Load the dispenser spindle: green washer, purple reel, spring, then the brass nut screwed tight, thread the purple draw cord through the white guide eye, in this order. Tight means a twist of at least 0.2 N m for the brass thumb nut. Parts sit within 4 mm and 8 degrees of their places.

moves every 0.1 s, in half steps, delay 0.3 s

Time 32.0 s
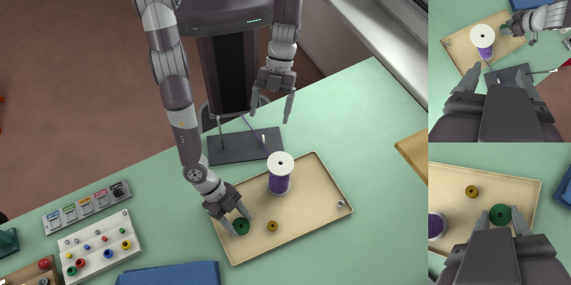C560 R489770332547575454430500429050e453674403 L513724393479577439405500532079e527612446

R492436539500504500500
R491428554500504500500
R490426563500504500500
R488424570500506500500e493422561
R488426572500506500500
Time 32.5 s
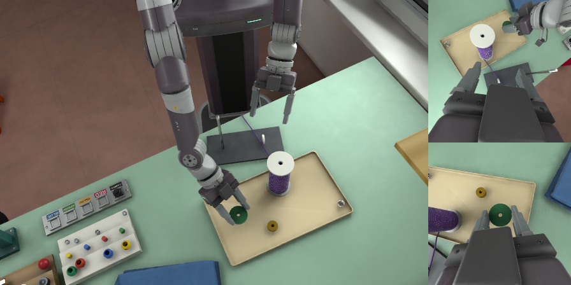C560 R488758338545575452428500431050e453661406 L513724393479577439405500532079e527612446

R488426572502504499500
R486432572502504499500
R487434574500504500500
R488436576500506500500
R486440577502506499500
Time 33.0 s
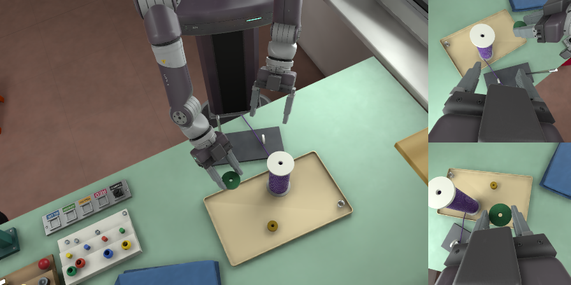C560 R484736359543575450424500435050e450636426 L513724393479577439405500532079e527612445

R485442581502504499500
R486448583502504499500
R486458583502504499500
R486472577500504500500
R489486567500504500500
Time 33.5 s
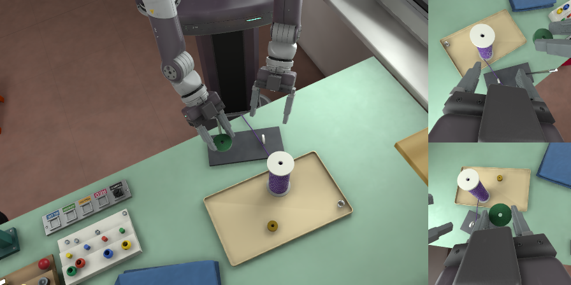C560 R480722378540575447421500439050e447622443 L513724393479577439405500532079e527612445

R493498549502502499497
R496502531500502500500
R497502516e506492487 Le501500502
hold
hold
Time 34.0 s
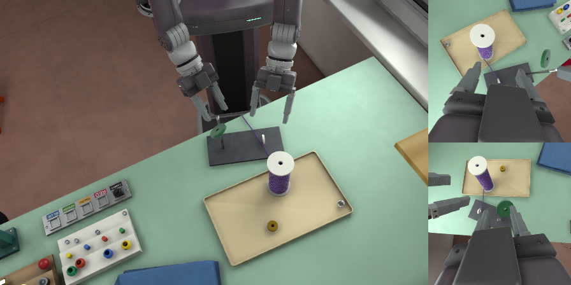C560 R477717395538575446418500443045e447609449 L513724393479577439405500532079e527612445

hold
hold
hold
hold
hold
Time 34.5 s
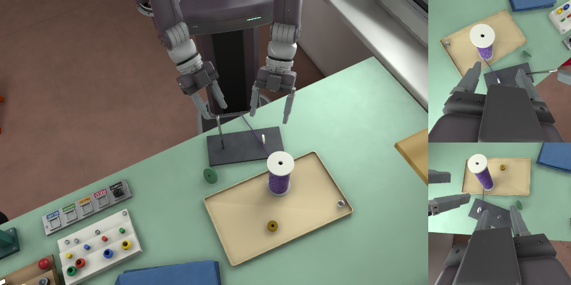C560 R476717396538575446418500443045e448608448 L513724393479577439405500532079e527612445

hold
hold
hold
hold
hold
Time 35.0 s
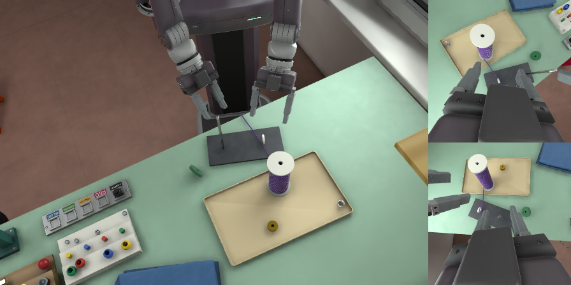C560 R476717396538575446418500443045e448608448 L513724393479577439405500532079e527612445

hold
hold
hold
hold
R495494497
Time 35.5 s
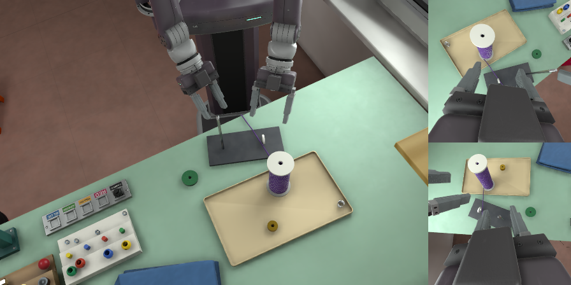C560 R476717396538575446418500443045e448608448 L513724393479577439405500532079e527612445

R486492490500498500500e493492485
R471496478500496500500
R459506465500494500500
R452526459500494500500
R447544457500494500506
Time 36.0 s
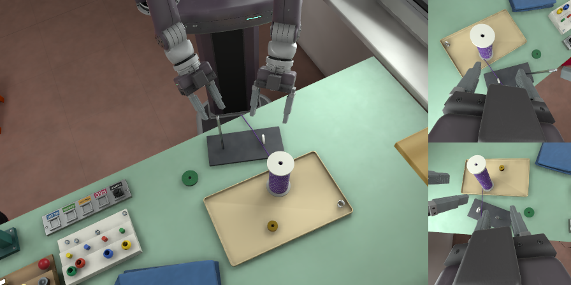C560 R474716394538575446419500442045e447607447 L513724393479576439405500532079e527612445

R450560460500494500500
R454572463500494500505
R460580469498494501500
R464584474499494503503
R469586477499494503500e469580439 Le501500502
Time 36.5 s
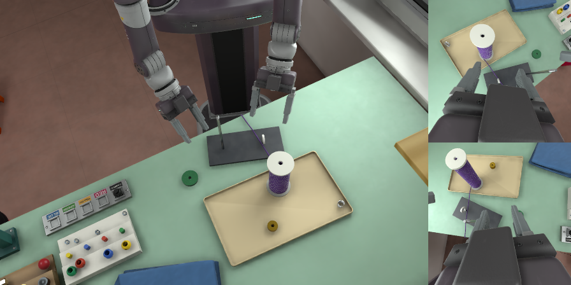C560 R460730382543575450423501436055e436620428 L513724393479577439405500532079e527612444

R474588479500494500500e468584443
R478588484500494500500
R484578489499494503500
R489556493499496503500
R494536496
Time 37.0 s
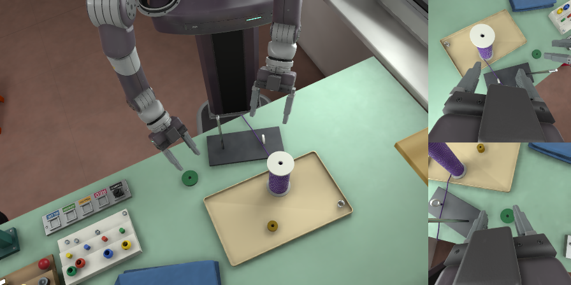C560 R452752375546575453427501431058e429638416 L513725393479577439405500532079e527612445

R497516499
hold
hold
hold
hold
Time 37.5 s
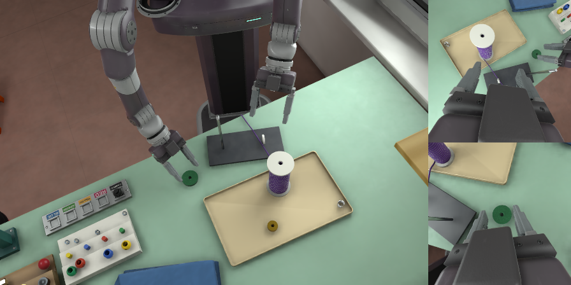C560 R450763374547575454429500429058e425652412 L513724393479577439405500532079e527613446

R501498502500498500500
R503498501
R503498501500500500500
hold
hold
hold
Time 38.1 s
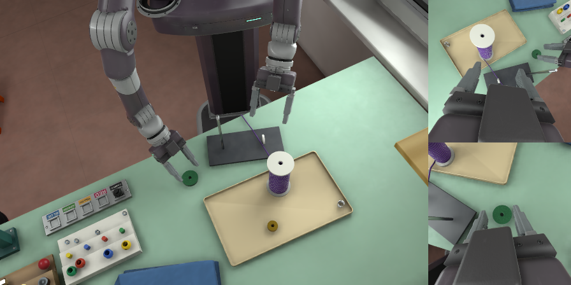C560 R450763374547575454430500429058e426652412 L513724393479577439405500532079e527613446

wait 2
R502504499
R501508497
R503516497
R503522497
R501526497
R500526500
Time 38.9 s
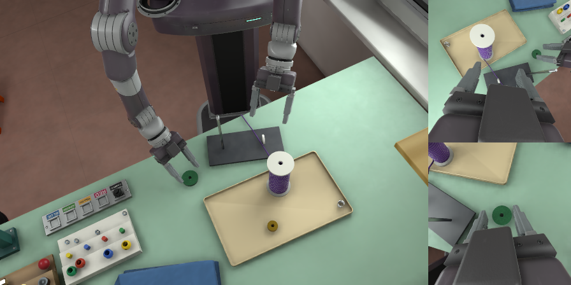C560 R451766373547575454430500429058e426654411 L513724393479577439405500532079e527613446

R501522502
R501514502
R501508502
R501508502
hold
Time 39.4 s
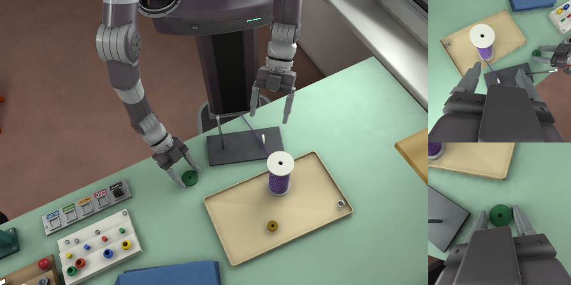C560 R451772372547575454430500429058e426660411 L513724393479577439405500532079e527613446

hold
R502504499
R502502499501500502497
R502500499501500502496
hold
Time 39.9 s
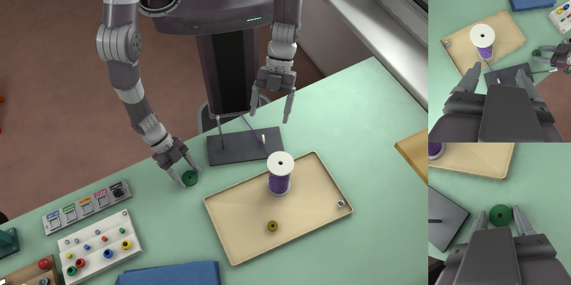C560 R451772372547575453430500429058e426660411 L513724393479576439405500532079e527613446

R502500499500500500497
hold
R502500499500500500497
hold
hold
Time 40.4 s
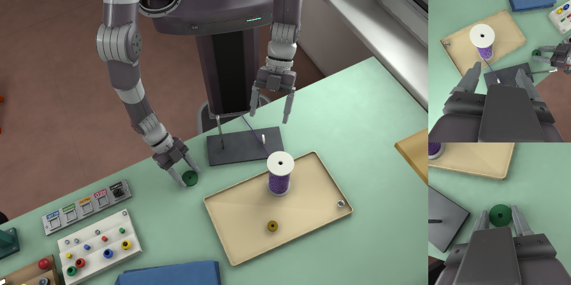C560 R451772372547576454430500429052e426660411 L513724393479577439405500532079e527613446

hold
hold
R503496501
R503492501
R501478502
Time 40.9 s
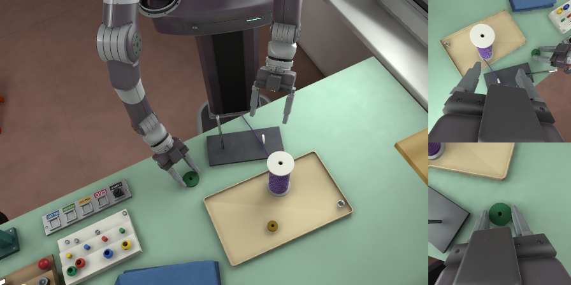C560 R451772372547576454430500429050e426660410 L513724393479577439405500532079e527613446

R501464504498502501500
R503448503498502501497
R506434506500502500500
R509424508500504500497
R511426509499506498500
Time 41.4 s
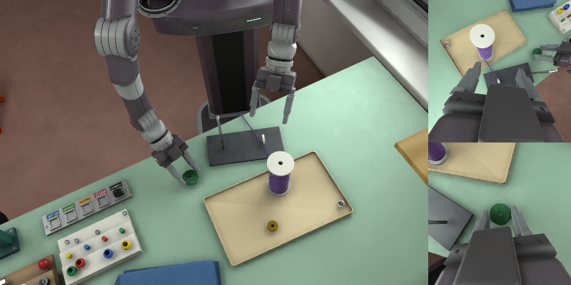C560 R451766372546576453429500430049e427656411 L512724393479577439405500532079e527613446

R509454508
R503484503
hold
R500498500
R501498502500500500506
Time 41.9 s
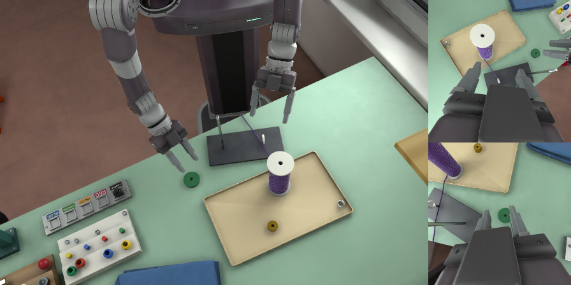C560 R453751374544575452426500432043e429640415 L513724393479577439405500532079e527613446

R501504502
R500512500500498500510
R501526496
R500540494500498500500
R499546492500496500500
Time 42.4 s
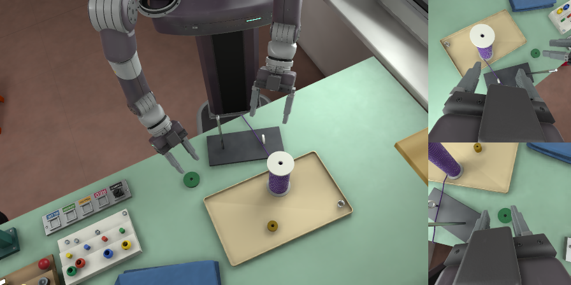C560 R453752373545575452427500432059e429641414 L513724393479577439405500532079e527613446

R499548492
R498546494498498501500
R499540496499498503500
R499532498501498502500
R501526502
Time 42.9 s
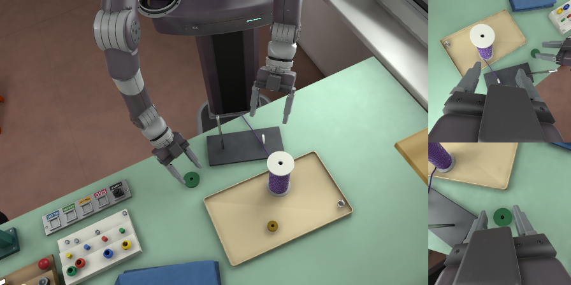C560 R453764371547575453429501430059e428651411 L513724393479577439405500532079e527613446

R501518502
R500510500
hold
hold
hold
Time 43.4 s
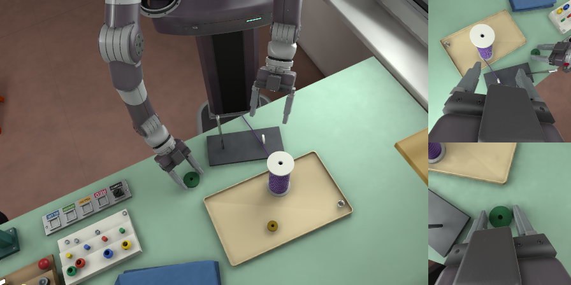C560 R453772370547576454430500429059e428660410 L513724393479577439405500532079e527613446

R501500502500500500497
hold
R501500502500500500497
hold
R501500502500500500497
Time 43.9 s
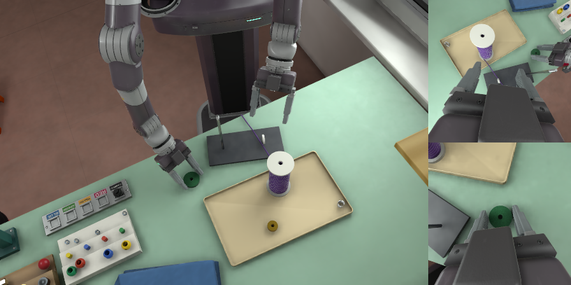C560 R453772370547575454430500429056e428660410 L513724393479577439405500532079e527613446

hold
hold
hold
hold
hold
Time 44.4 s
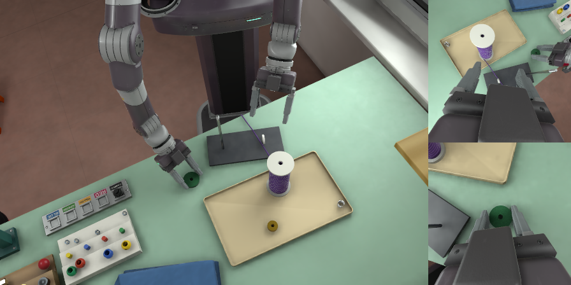C560 R452772370547575454430500429051e428660410 L513724393479577439405500532079e527613446

R501500502500500500505
hold
hold
hold
R500500500501504502500
R500500500501512502500
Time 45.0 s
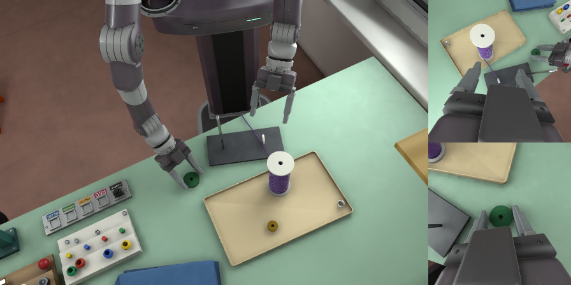C560 R453772370547575454430500429056e428660410 L513724393479577439405500532079e527613446

R500500500500516500500
R500500500500512500500
hold
hold
R502500499498500501497
hold
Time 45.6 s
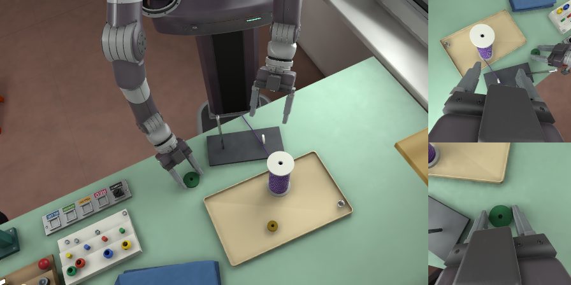C560 R452772370542576450424500435056e429660411 L513724393479577439405500532079e527613446

R500500500500500500497
hold
hold
hold
hold
